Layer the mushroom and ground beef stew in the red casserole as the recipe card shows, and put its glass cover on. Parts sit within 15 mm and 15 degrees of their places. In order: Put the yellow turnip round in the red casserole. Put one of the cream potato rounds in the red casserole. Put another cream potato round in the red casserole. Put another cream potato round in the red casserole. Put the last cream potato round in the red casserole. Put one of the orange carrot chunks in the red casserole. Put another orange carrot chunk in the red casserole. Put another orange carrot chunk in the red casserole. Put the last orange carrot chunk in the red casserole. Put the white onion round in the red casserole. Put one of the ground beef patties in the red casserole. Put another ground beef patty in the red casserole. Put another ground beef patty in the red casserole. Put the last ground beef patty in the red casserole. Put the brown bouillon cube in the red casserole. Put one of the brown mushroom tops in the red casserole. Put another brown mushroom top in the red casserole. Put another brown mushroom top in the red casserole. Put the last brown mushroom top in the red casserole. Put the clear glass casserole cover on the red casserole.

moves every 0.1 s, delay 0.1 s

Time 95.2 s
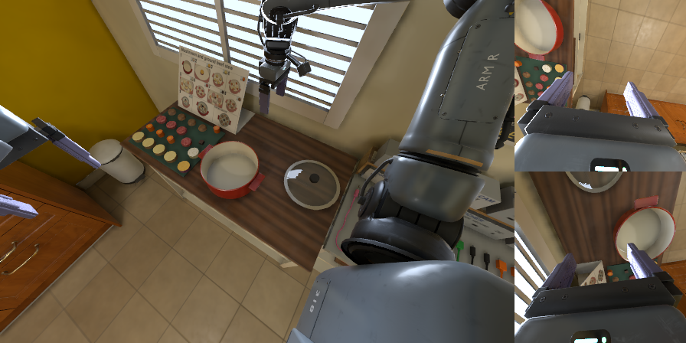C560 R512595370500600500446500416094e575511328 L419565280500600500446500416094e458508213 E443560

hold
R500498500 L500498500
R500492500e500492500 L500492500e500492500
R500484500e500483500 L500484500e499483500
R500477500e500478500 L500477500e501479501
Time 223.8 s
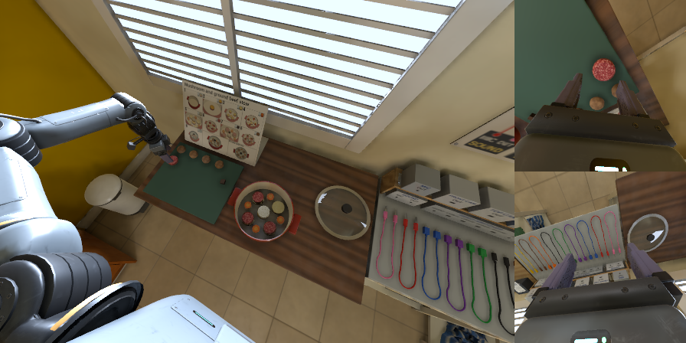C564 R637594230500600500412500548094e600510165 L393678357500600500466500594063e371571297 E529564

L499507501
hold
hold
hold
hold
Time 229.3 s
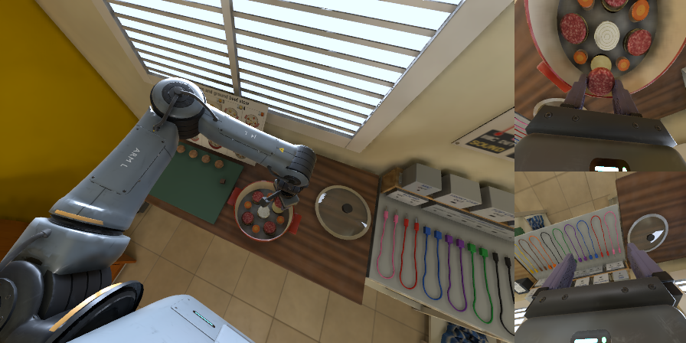C564 R637593230500600500412500548094e600510165 L524665297500600500466500594047e460567317 E529564

L500518500
L500528500
L499533501
L499531501
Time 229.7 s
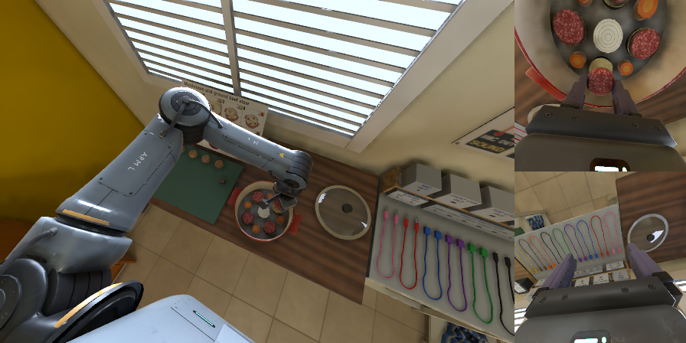C564 R637593230500600500412500548094e600510165 L524675297500600500466500594047e461571316 E529564

L500525501
L500517500e505508497
L500510500500500500510
L500504500500500500508
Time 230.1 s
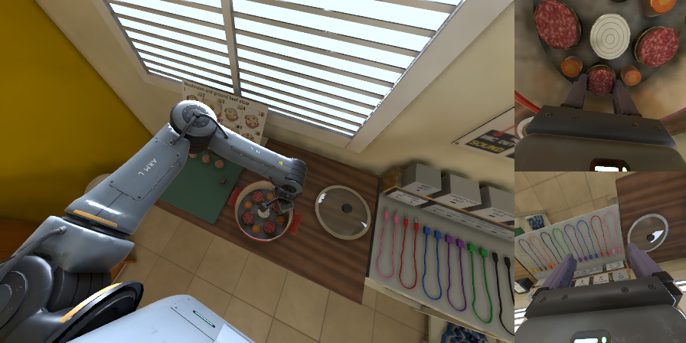C564 R637593230500600500412500548094e600510165 L524685297500600500466500594047e463579315 E529564

L500501500
hold
hold
hold
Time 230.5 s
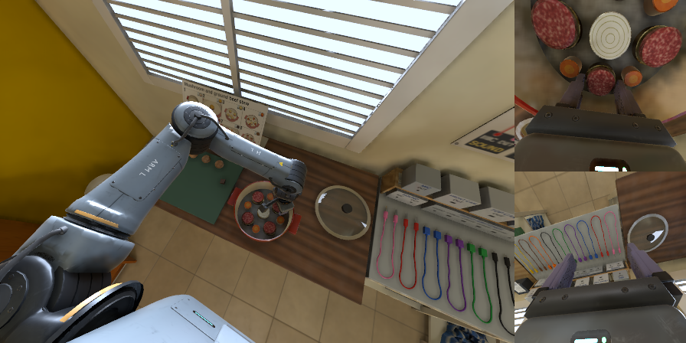C564 R637594230500600500412500548094e600510165 L524686297500600500466500594055e463579315 E529564

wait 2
L500493500
L500483500
L500470501
L499461501
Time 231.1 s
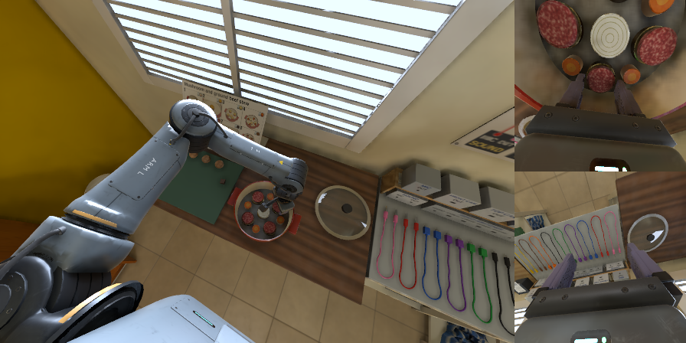C564 R637593230500600500412500548094e600510165 L524682297500600500466500594055e462577315 E529564

L492461504e487474506
L484468507500500500479
L471478513500502500500
L461487518500504500500
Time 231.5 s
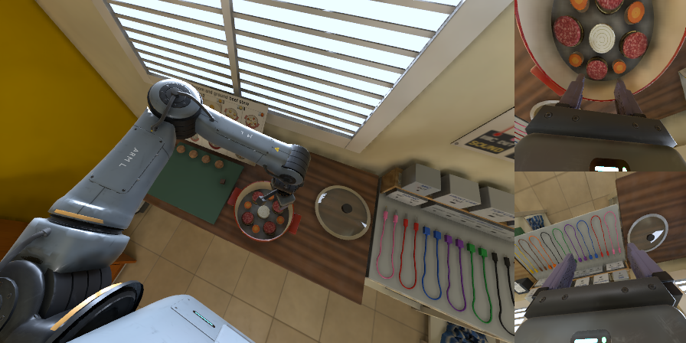C564 R637593230500600500412500548094e600510165 L520666299500600500466500594055e456567318 E529564

L455494521500507501500
L454498522500510501500e454491505
L454500522500510500500e453490502
L454500522500510500500
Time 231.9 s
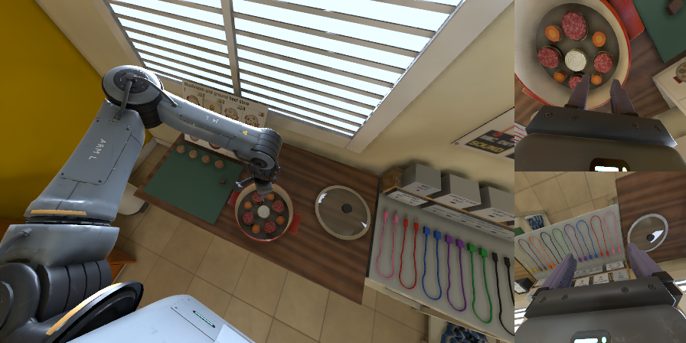C564 R637593230500600500412500548094e600510165 L501662308500600500476500597034e436563322 E529564

L454500522500510500500
L454501522500510501500
L455503521500510501500
L455506521500510500500
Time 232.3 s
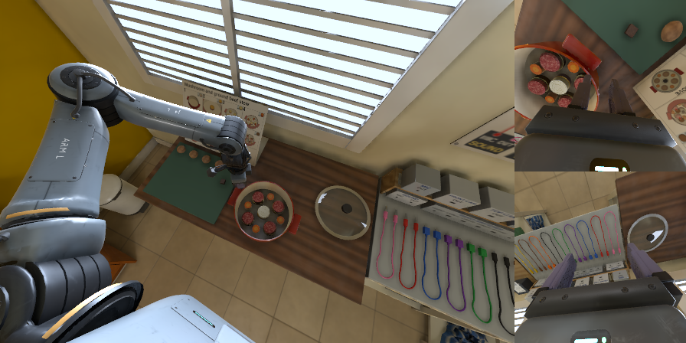C564 R637594230500600500412500548094e600510165 L480663318500600500492500600034e415561320 E529564

L458516520500510500500e465505489
L465526517500510500500e478508492
L477530511500510500500e485518495
L487530507500510500500e495520499
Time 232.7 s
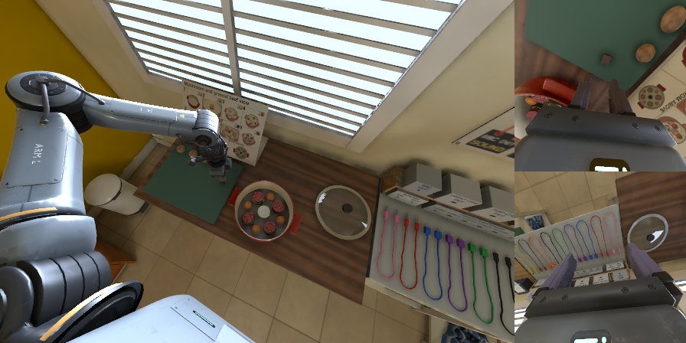C564 R637593230500600500412500548094e600510165 L462669326500600500508500600034e400563316 E529564

L494524502500508500500
L499514501501506500500
L500507500
hold
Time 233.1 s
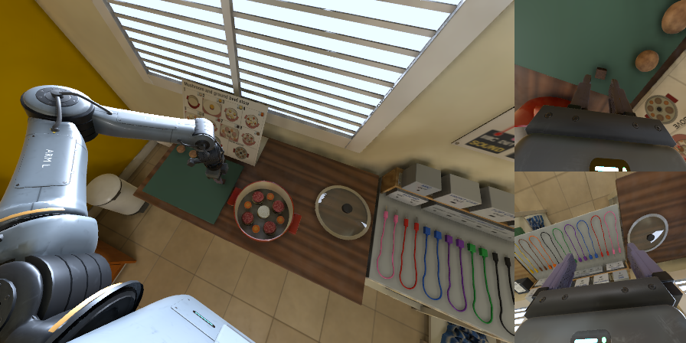C564 R637593230500600500412500548094e600510165 L459679328500600500520500598034e399569315 E529564

hold
hold
L501506500500501500500
L501513501500502500500
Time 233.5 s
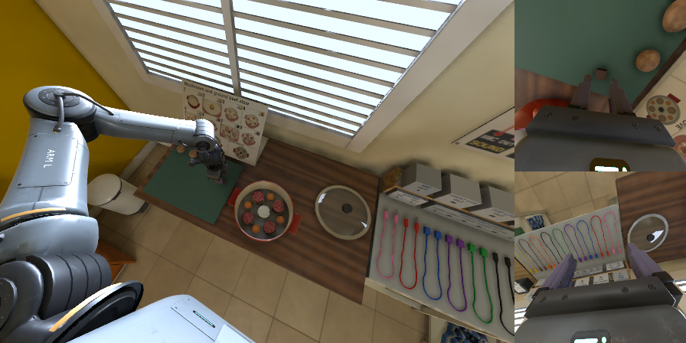C564 R637593230500600500412500548094e600510165 L459680328500600500521500598034e399569316 E529564

L501519501
L501520501
L500516500
L500510500500500500482
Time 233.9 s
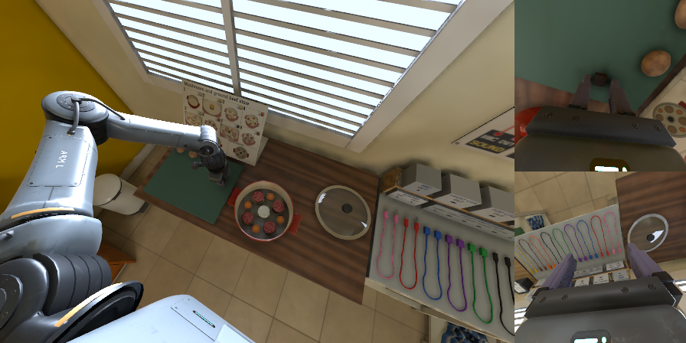C564 R637593230500600500412500548094e600510165 L459688329500600500522500597034e402573316 E529564

L500505500
L501502500
L500501500
hold
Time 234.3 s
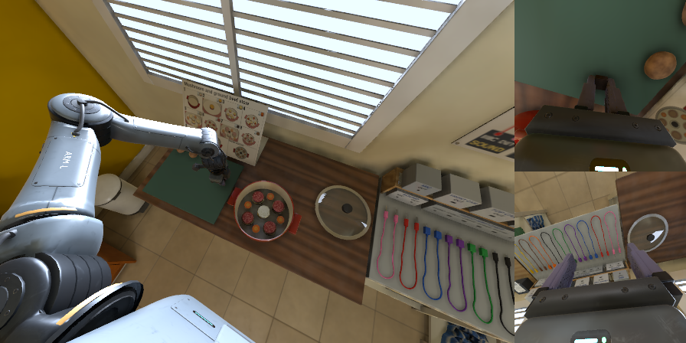C564 R637593230500600500412500548094e600510165 L459690329500600500522500597021e403575317 E529564

hold
L500500500500500500494
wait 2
L500493500
L500484499
L502470499
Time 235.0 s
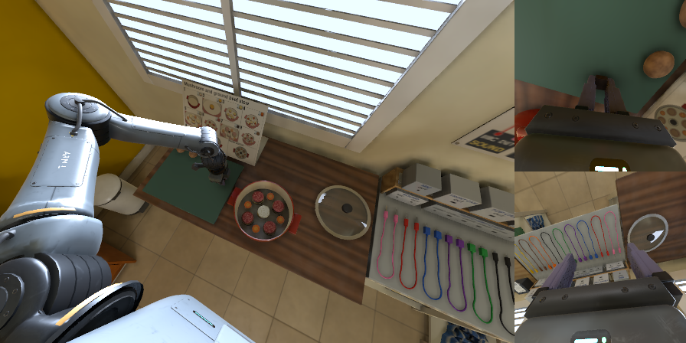C564 R637593230500600500412500548094e600510165 L459688328500600500522500597021e402574317 E529564

L504459497e492479498
Re501500500 L511456491500501500500e499478500
L520460485500502500500
L529470478499503501500
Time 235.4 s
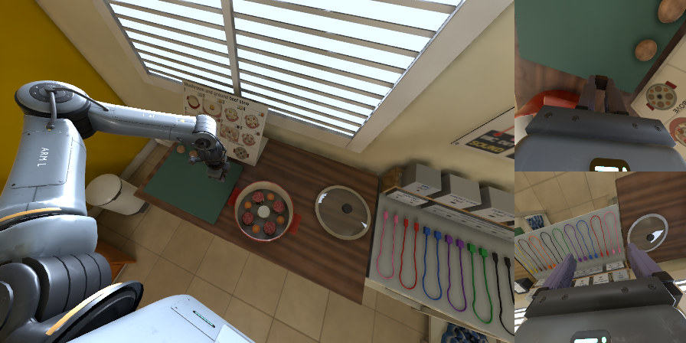C564 R637593230500600500412500548094e600510165 L463671325500600501523499597021e399567316 E529564

L535481473499504501500
L538492469500505500500
L539498469500505500500e541498510
L540500469500505500500e546499508
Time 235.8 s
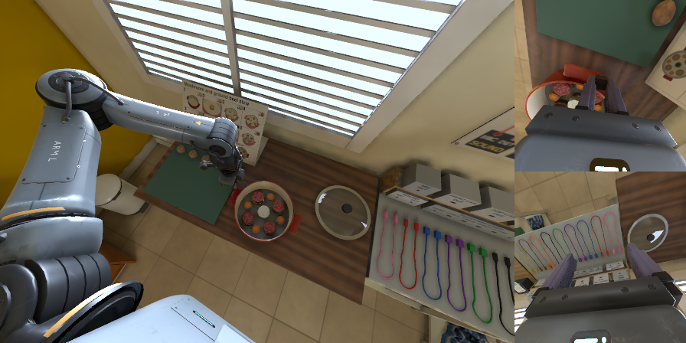C564 R637593230500600500412500548094e600510165 L478664313500600500530500595021e411563319 E529564

L540499470500504500500e545500506
L539500468499504500500e546502503
L539501470500505499500e545504500
L534504474500505499500e541506497
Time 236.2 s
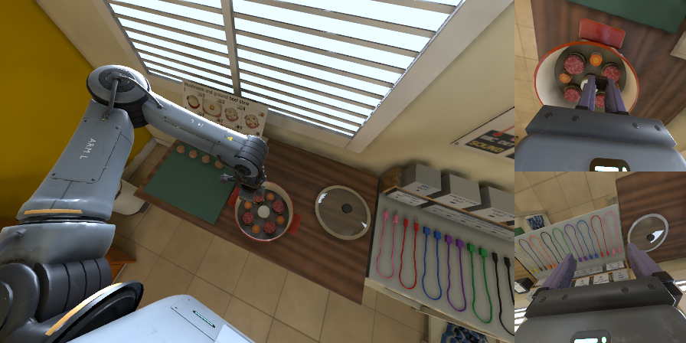C564 R637593230500600500412500548094e600510165 L496664299500600500536500593021e432563322 E529564

L527506479500504500500e535506496
L517507487500503500500e522506497
L509507493500503500500e511505499
L502505497e504503500
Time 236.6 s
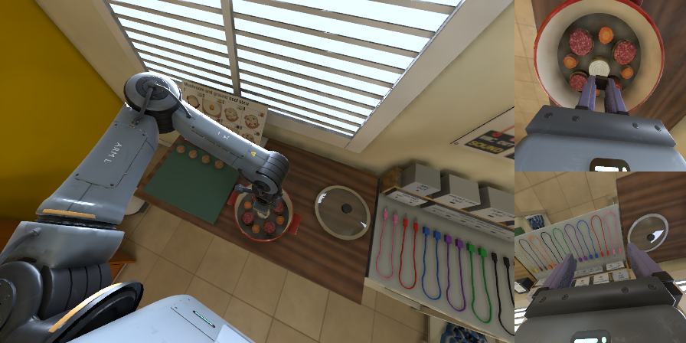C564 R637593230500600500412500548094e600510165 L506666291500600500542500591021e447566320 E529564

L501501500
hold
hold
L500506500
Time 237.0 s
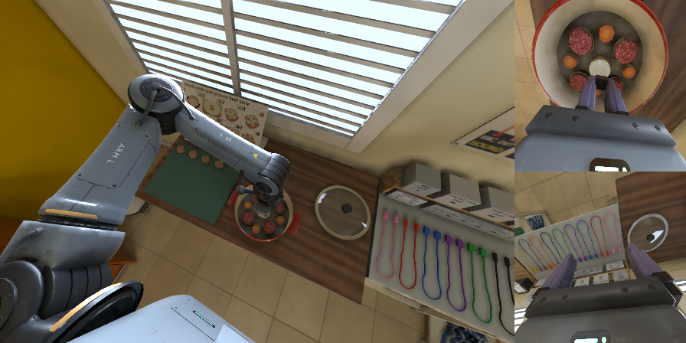C564 R637594230500600500412500548094e600510165 L507667291500600500542500591021e448567320 E529564

L500513500
L500521499
L500525500
L500523500500500499500
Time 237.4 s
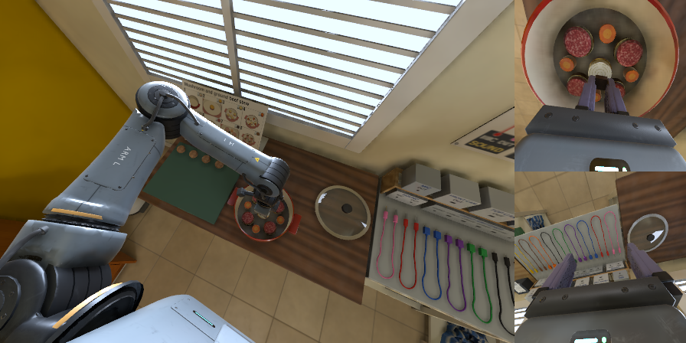C564 R637594230500600500412500548094e600510165 L507674291499600500543500591021e449571320 E529564

L500518501
L500513500
L500508500500500500510
L500503500500500500508
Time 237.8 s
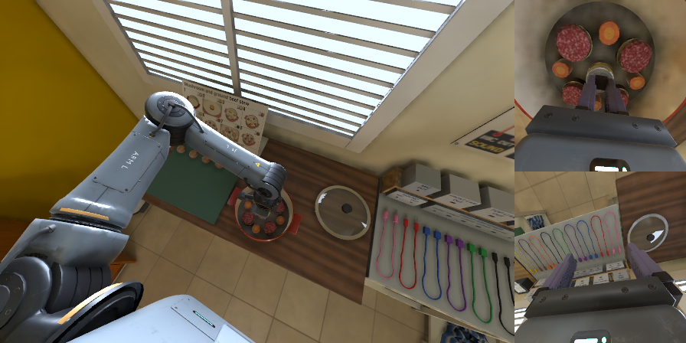C564 R637594230500600500412500548094e600510165 L507682291500600500542500591021e450576319 E529564

hold
hold
hold
hold
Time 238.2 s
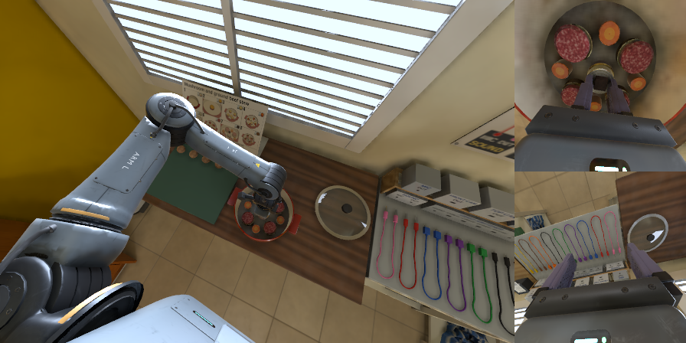C564 R637594230500600500412500548094e600510165 L507682291500600500542500591029e450577319 E529564

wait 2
L500492500
L500483500e498486502
L499471501e497479502
L496464503500500501527e491475503
